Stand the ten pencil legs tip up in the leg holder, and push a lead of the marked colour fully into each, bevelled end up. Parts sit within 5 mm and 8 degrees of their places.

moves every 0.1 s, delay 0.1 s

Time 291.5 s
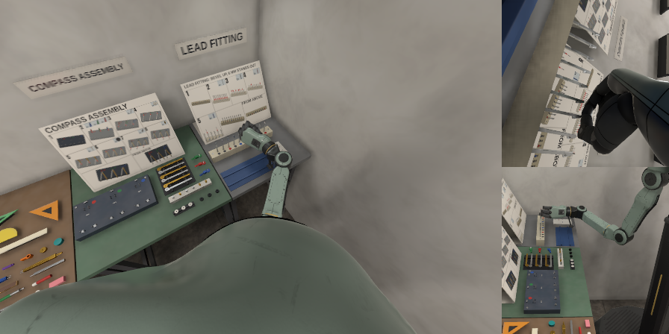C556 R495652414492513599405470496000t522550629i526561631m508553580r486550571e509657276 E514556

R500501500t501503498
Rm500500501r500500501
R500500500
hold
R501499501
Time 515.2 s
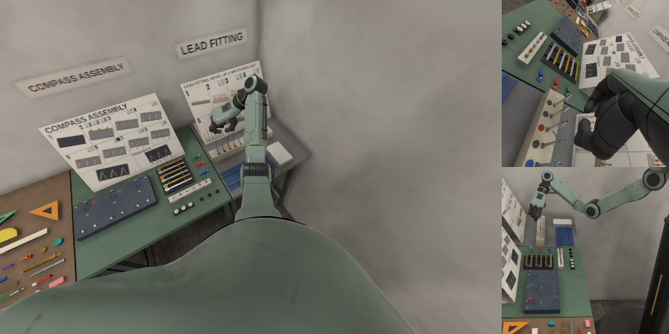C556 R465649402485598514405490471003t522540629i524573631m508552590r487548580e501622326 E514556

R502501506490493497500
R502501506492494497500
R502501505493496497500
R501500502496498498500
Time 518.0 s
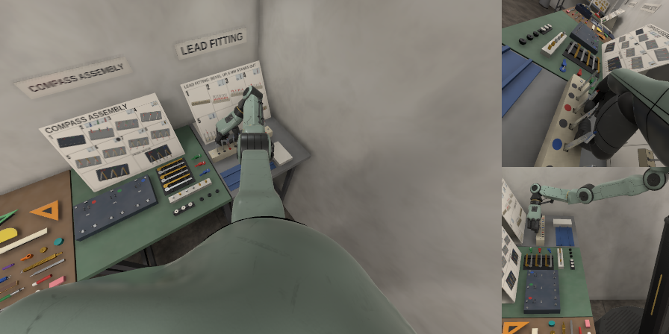C556 R467670403491599494408489462003t523540628i524573631m508552590r487548580e499603338 E514556

Rt499499501
R500502499501500499500
R500502499501500498500t499498501
R499502499501500498500
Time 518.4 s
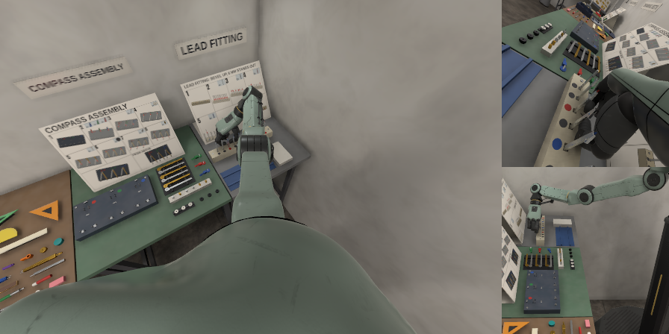C556 R467670403492600496408491462003t522541628i524573631m508552590r487548580e499605337 E514556

R499502500501500498500
R499501500501500498500
R500501499501500498500
Rt500498501
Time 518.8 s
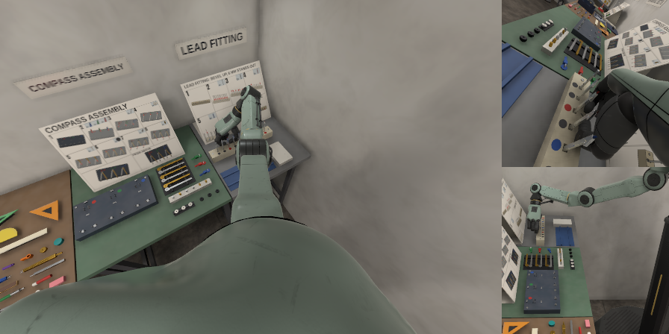C556 R467670403495600497408495462003t522540628i524573631m508552590r487548580e498607336 E514556

R500501500
Ri499501500
hold
hold
Rt500503501i500497501
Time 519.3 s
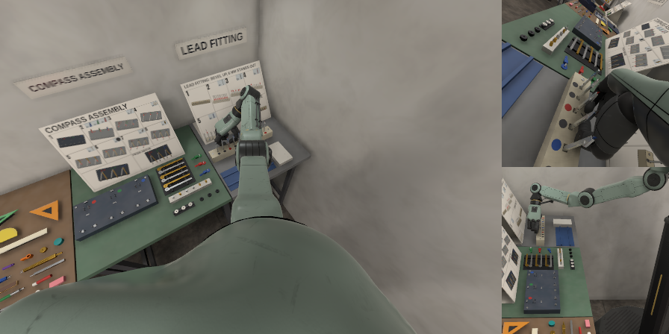C556 R467671403496600498408495461004t522540628i524573630m508552590r487548580e498608335 E514556

Rt500504500i500495500
Rt500504500i501495500
Rt500504500i501495500
Ri500495500
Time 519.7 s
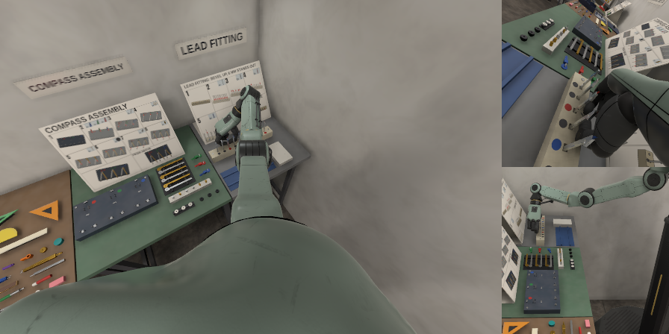C556 R467671403496600498408495461000t522543628i525568630m508552590r487548580e498608335 E514556

Rt500503500i500495500
Rt500503500
Rt500504500
Rt500504500
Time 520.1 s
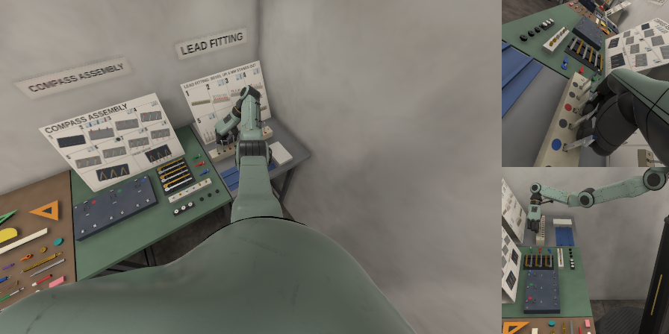C556 R467671403496600498408495461000t522547629i525563630m508552590r487548580e498608335 E514556

Rt500501499i500498499m500500499
Rt501503498i501496498m500500496r500500497
R499500500r500500496
R500499500m500500496
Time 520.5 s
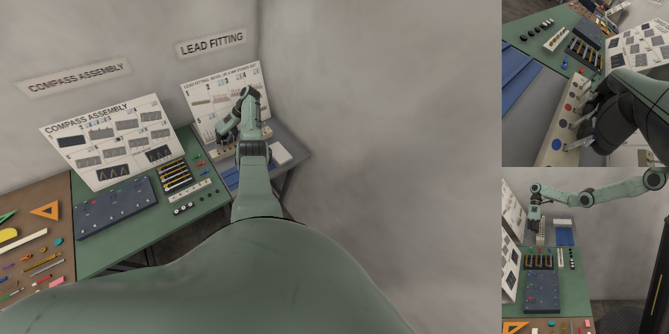C556 R467671403496600497408495462000t522548628i525563630m508552587r487548578e498608335 E514556

R500497499m500500496r500500497
R500494499m500500496r500500497
R500493500t500502499i500497499m500500496r500500497
R500492500t500501499i500498499m500501497r500501498
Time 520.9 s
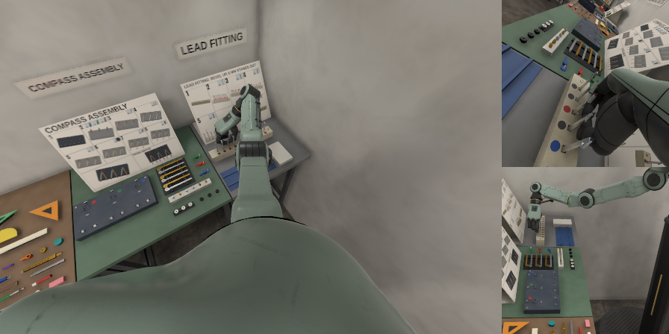C556 R467669402496600497408495461000t522548628i525563630m508552582r487548573e498609335 E514556

R500491500m500501499r500502499
R500494500m500500501
hold
R500499500r500500501
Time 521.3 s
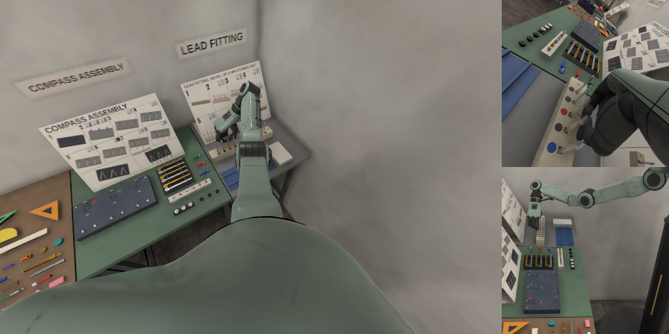C556 R467666402496600498408495461000t522547628i525563630m508553581r487550572e498609335 E514556

Rm500500501
Rt500502499i500498499
Rt501503499
Ri501497499m500500499r500500499
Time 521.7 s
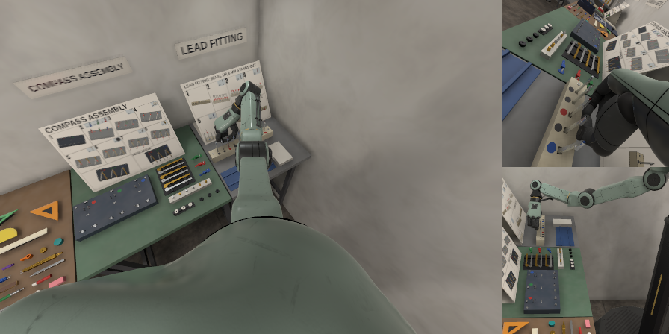C556 R467666402496600497408495461000t522547628i525563630m508553582r487550573e498609335 E514556

Rm500501498r500500498
R500498500m500501498
R500491500m500500498r500501498
R500483500t500503498i500497498m500500498
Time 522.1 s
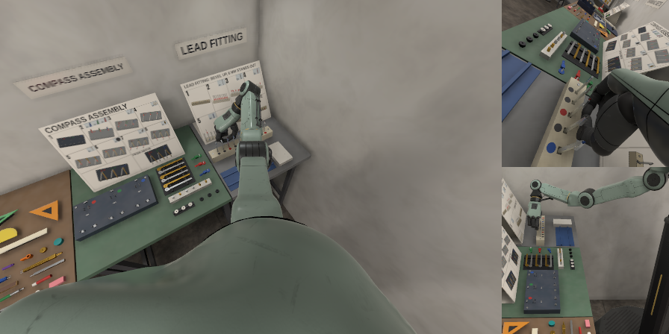C556 R467665402496600497408495462000t522547628i526562630m508553580r487550571e498609335 E514556

R500478499r500501499
R500476499501500500500r500500499
R500477500
R500481499502502501500
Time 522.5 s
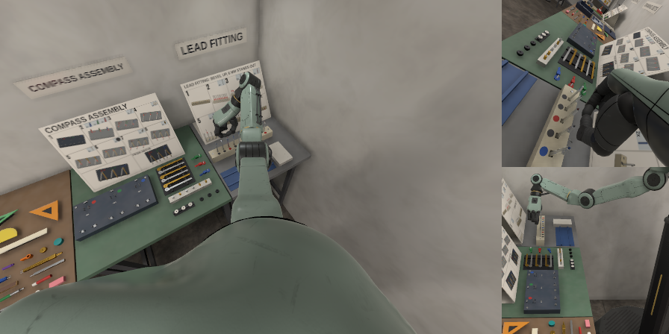C556 R467655402496600499408496461000t522547628i525562630m508553578r487551569e498609334 E514556

R499487499505506503500
R499493498507509504500
R500495497508510505500
R500495497508510506500
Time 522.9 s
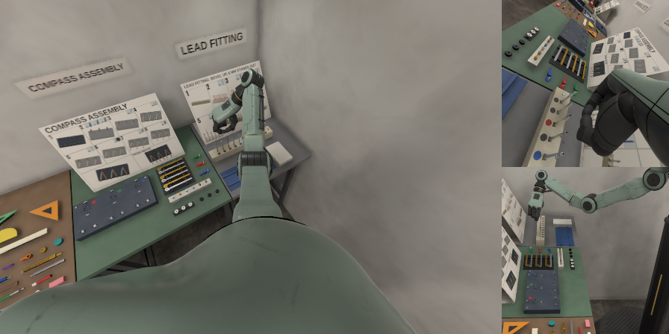C556 R467650402492599508405495470000t522547628i525562630m508553578r487551569e499616330 E514556

R499496497509509505500
R497497496510509504500
R497498495511508504500
R497499494512507503500
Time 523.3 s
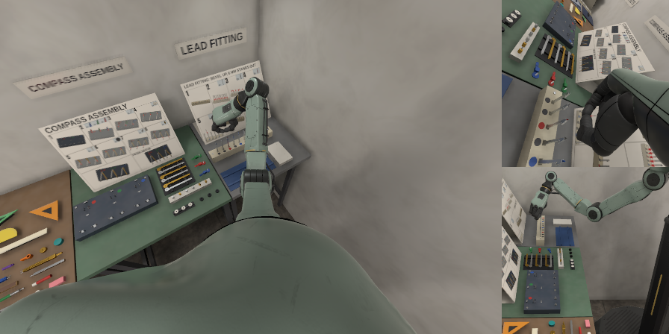C556 R466648401488596524402491483000t522547628i525562630m508553578r487551569e501628321 E514556

R497500494512507503500
R496500494512507503500
R496500494512507503500
R496500494513506503500
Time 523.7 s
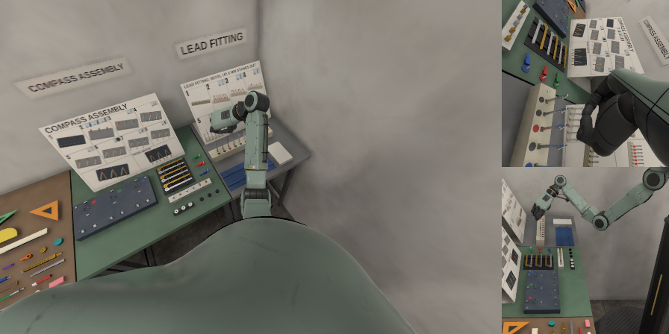C556 R464647400487590543401489492000t522547628i525562630m508553578r487551569e501639310 E514556

R496500494513506503500
R496499494512507503500
R496499494512507502500
R496500494513507502500
